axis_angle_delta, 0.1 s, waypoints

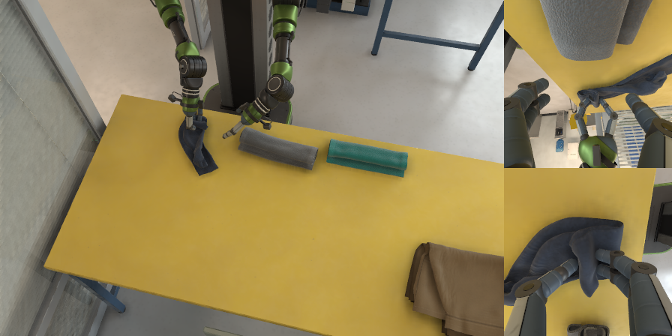R 413 -45 835, 4 0 -100, -100 0 -4, 24, tips 0 -22 145, 12 19 147, -12 18 146. L 412 108 875, -3 -62 -79, 97 -21 13, 105, tips 0 62 146, 12 -60 147, -12 -60 146. Base. Camera 1323 444 2328, -45 -14 -88, -24 97 -3

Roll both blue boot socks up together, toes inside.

right position: 0.3 -0.1 0.0; rotation: -0.01 -1.00 -0.01 7.1; gripper: 4.4; thumb: 0.0 -0.7 0.0; index: 0.0 1.0 0.0; middle: 0.0 1.6 0.0
left position: 0.0 0.0 0.0; rotation: 0.37 0.73 -0.57 0.5; gripper: 10.6; thumb: 0.0 0.1 0.0; index: 0.0 0.0 0.0; middle: 0.0 0.0 0.0
base: 0.0 0.0 0.0
